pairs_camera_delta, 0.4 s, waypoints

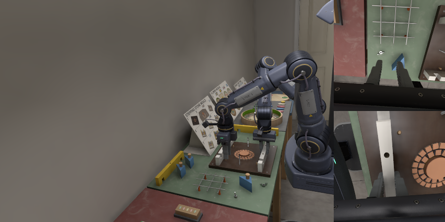R 538 223 1334, 13 94 30, -87 -4 50, 19. L 270 194 1082, 13 94 31, 47 -33 82, 29. Base. Camera 1564, -13 -94 -30

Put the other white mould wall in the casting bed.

R: position x=+0 y=+0 z=+0 rotation rx=-0.1 ry=-0.4 rz=-0.2 grip=+17 | L: position x=+0 y=+0 z=+0 | base forward=+0 left=+0 turn_left=+0.0
